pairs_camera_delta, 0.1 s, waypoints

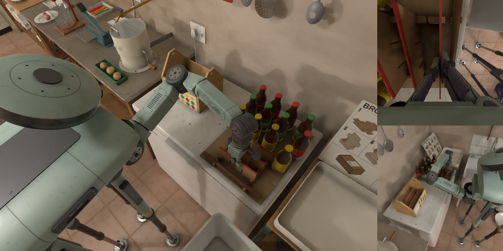R 202 147 926, 8 59 80, -70 61 -38, 2. Base. Camera 945, -8 -59 -81

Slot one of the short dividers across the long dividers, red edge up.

position x=-2 y=-17 z=-21 rotation rx=+0.5 ry=+0.1 rz=-0.2 grip=-2 | base forward=+0 left=+0 turn_left=+0.0
